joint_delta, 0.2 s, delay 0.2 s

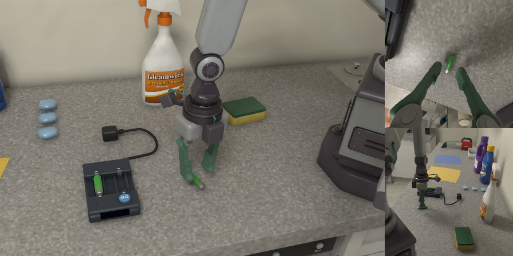R joints -40 57 112 -1 11 69, 295 249 44, 0 0 -100, -46 -89 0, 32. Camera 38 801 547, 37 -74 -56, -88 -48 6

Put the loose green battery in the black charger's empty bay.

R504517493499491497500
